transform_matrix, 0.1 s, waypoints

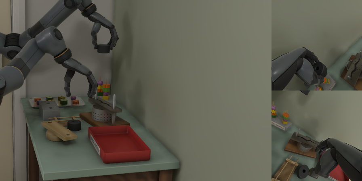R 603 -49 936, 0 0 -100, 100 1 0, 60, tips 17 8 124, 27 85 125, 6 85 125, -16 84 121. L 712 151 1078, 0 0 -100, -100 2 0, 42, tips 17 -16 124, 26 -75 125, 6 -73 125, -14 -67 121. Camera 475 -1632 1344, 20 95 -24, 98 -19 5
right matrix: -0.008 1.000 -0.004 0.603 1.000 0.008 0.004 -0.049 0.004 -0.004 -1.000 0.936; gripper: 0.060; thumb: 0.017 0.008 0.124; index: 0.027 0.085 0.125; middle: 0.006 0.085 0.125; ring: -0.016 0.084 0.121
left matrix: -0.021 -1.000 0.004 0.712 -1.000 0.021 0.000 0.151 -0.001 -0.004 -1.000 1.078; gripper: 0.042; thumb: 0.017 -0.016 0.124; index: 0.026 -0.075 0.125; middle: 0.006 -0.073 0.125; ring: -0.014 -0.067 0.121

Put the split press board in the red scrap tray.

right matrix: -0.069 0.998 -0.005 0.619 0.998 0.069 0.004 -0.036 0.004 -0.005 -1.000 0.954
left matrix: -0.021 -1.000 -0.001 0.712 -1.000 0.021 -0.007 0.150 0.007 0.001 -1.000 1.080; gripper: 0.027; thumb: 0.019 -0.036 0.120; index: 0.025 -0.062 0.122; middle: 0.006 -0.067 0.123; ring: -0.015 -0.067 0.121
